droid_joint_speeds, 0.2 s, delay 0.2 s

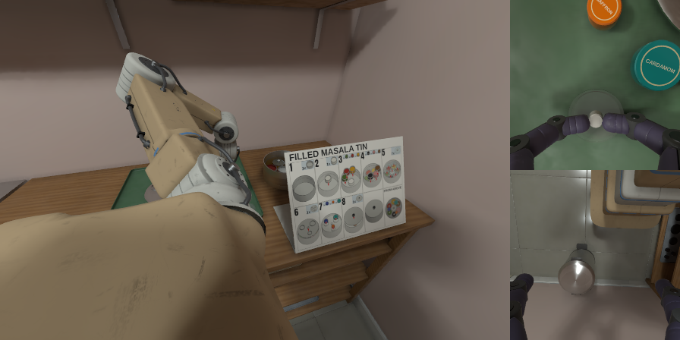R joints 116 34 -90 137 -84 24 105, 273 -212 125, 0 0 -100, 0 100 0, 126, tips 0 -74 146, 0 74 147. L joints 46 126 -80 127 -59 -1 -39, 55 586 15, -10 10 -99, 68 73 0, 11, tips 0 15 129, 0 -12 130. Torso joints 475. Base. Head 75 35. Camera 44 87 501, 22 78 -58, 96 -27 0

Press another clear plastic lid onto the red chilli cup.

[0.00, -0.01, 0.00, -0.01, 0.00, 0.00, 0.00, 0.00, 0.000, 0.000, 0.000, 0.000, 0.000, 0.000, -0.21, 0.36, 0.84, -0.04, -0.38, 0.71, 0.02, 1.00, 0.000, -0.005, 0.000, 0.000, 0.006, -0.004, 0.000, 0.000, 0.000, 0.00, 0.00, 0.00]
